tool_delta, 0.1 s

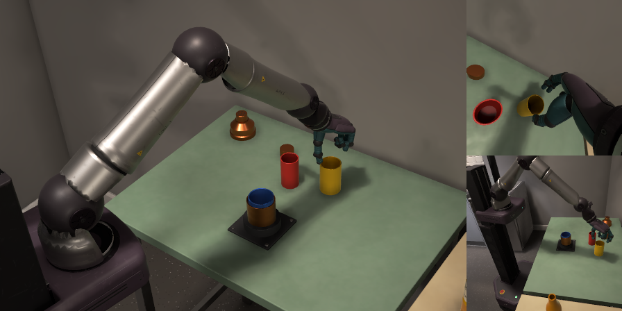R 165 1067 1380, 0 100 -1, 77 0 64, 64, tips 16 8 125, 24 87 125, 6 87 125, -10 40 65, -21 39 59. Base. Camera 1183, -4 61 79, 100 7 0

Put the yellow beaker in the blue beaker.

R500500524500500500503t499498500i500501500m500501500r499500501l500500500
